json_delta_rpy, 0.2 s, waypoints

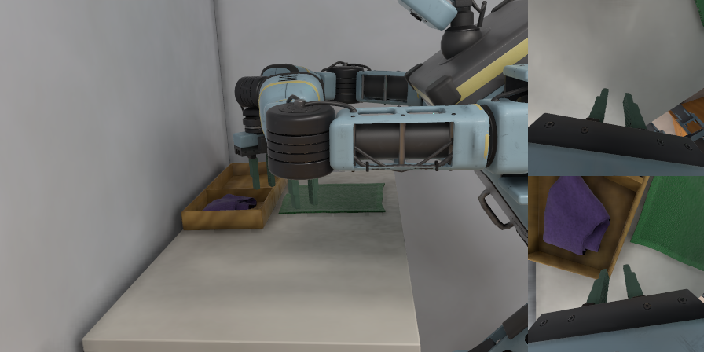R 541 -221 874, 0 -1 -100, -87 -50 1, 27. L 437 -45 878, -1 -1 -100, -87 -49 1, 28. Base. Camera 355 1068 1206, 14 -96 -24, -99 -12 -8

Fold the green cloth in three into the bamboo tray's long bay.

{"right": {"position": {"x": 0.1, "y": -0.2, "z": 0.0}}, "left": {"position": {"x": -0.1, "y": 0.2, "z": -0.1}}, "base": {"forward": 0.1, "left": 0.1, "turn_left": -1.0}}
